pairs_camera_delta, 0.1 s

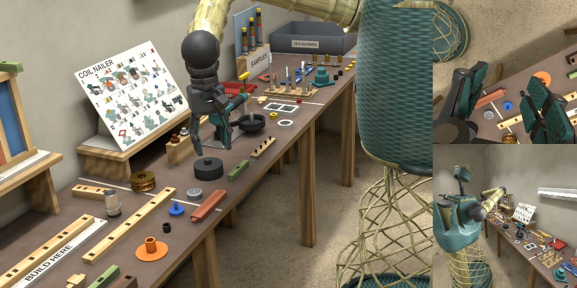R -11 -2 1270, 10 90 42, -96 20 -20, 58. Base. Camera 845, -9 -90 -42

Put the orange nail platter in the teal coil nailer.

position x=-41 y=+34 z=+19 rotation rx=+0.9 ry=+11.1 rz=+5.6 | base forward=+0 left=+0 turn_left=+0.0
